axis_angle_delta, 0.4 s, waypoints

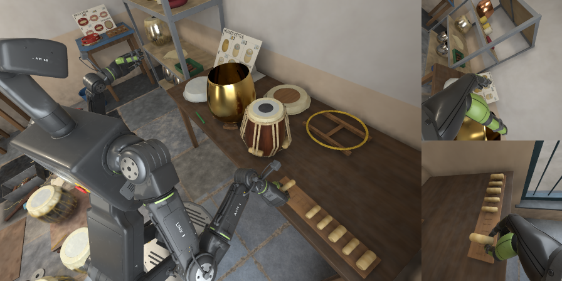R 278 -541 75, 70 -15 -70, -53 -76 -37, 6, tips 15 32 124, 16 63 125, 6 43 64, -10 41 57, -21 41 52. L 491 160 490, 65 -75 11, -76 -63 17, 96, tips 15 12 123, 21 -106 124, 4 -106 125, -13 -107 122, -28 -104 102. Base. Camera -114 -544 821, 54 40 -74, 41 -89 -17

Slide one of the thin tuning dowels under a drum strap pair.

right position: 2.7 5.8 1.6; rotation: 0.78 -0.61 -0.13 24.7; gripper: 0.0; thumb: 0.1 1.0 -0.2; index: 0.1 -0.9 -0.2; middle: 0.0 0.1 -0.1; ring: -0.1 0.1 -0.2; little: 0.0 0.0 0.0
left position: 0.0 0.0 0.0
base: 0.0 0.0 0.0
